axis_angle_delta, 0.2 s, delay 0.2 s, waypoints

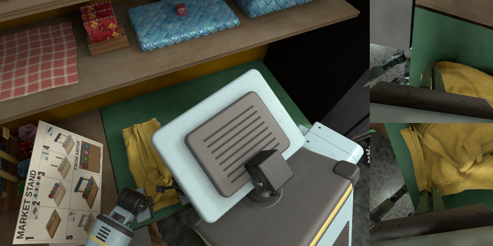R 335 92 17, 10 7 -99, 92 -39 6, 9. L 388 222 22, 0 -12 -99, 92 -40 5, 4. Base. Camera 127 216 980, 40 -33 -86, -70 -72 -4

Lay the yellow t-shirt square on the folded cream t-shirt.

right position: 0.0 0.0 -0.1; rotation: -0.14 -0.92 0.37 0.3; gripper: 0.6
left position: 0.0 0.0 0.0; rotation: -0.98 -0.21 0.00 0.5; gripper: 0.5
base: 0.0 0.0 0.0
